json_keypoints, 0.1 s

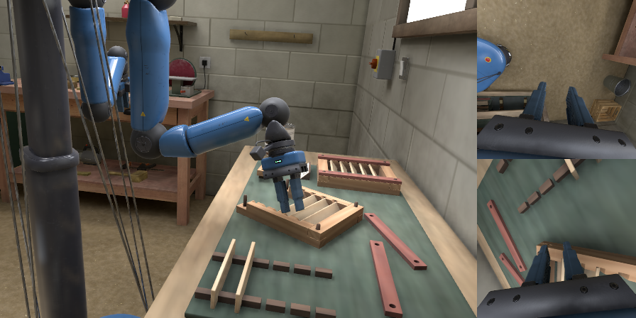R 259 -528 1030, -6 -44 -90, -32 86 -40, 26. L 314 502 1091, 16 20 -97, 76 60 25, 37. Base. Camera -377 -1051 1388, 63 72 -30, 76 -65 6
{"right": {"points": [266.9, -476.1, 1137.2, 266.5, -548.0, 1038.5, 251.9, -508.7, 1020.5]}, "left": {"points": [294.4, 478.6, 1206.8, 335.3, 519.4, 1097.8, 291.7, 485.2, 1083.6]}, "base": [0.0, 0.0, 0.000]}

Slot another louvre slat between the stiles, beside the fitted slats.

{"right": {"points": [222.4, -510.9, 1140.5, 222.5, -573.2, 1035.5, 204.1, -533.7, 1021.9]}, "left": {"points": [294.8, 478.6, 1206.6, 335.7, 519.5, 1097.7, 292.1, 485.3, 1083.5]}, "base": [-0.1, 0.0, 0.000]}
